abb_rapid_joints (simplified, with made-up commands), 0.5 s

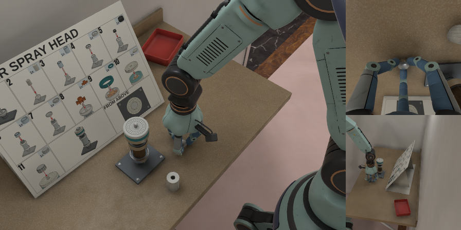R joints -2 9 131 -1 30 -40, 328 13 16, 0 0 -100, 73 68 0, 19, tips 0 -18 146, 16 8 147, -15 9 146. Torso joints 214. Base. Camera 105 475 790, 29 -54 -79, -88 -48 0
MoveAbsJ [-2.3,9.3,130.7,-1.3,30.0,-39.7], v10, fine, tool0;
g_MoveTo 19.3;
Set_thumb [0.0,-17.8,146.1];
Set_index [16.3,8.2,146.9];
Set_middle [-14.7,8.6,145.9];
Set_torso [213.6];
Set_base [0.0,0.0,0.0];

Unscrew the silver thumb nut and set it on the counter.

MoveAbsJ [-2.2,9.3,130.8,-1.2,29.7,-39.9], v10, fine, tool0;
g_MoveTo 30.0;
Set_thumb [0.0,-22.8,146.4];
Set_index [20.6,11.5,147.1];
Set_middle [-19.9,10.8,146.1];
Set_base [0.1,0.0,0.0];
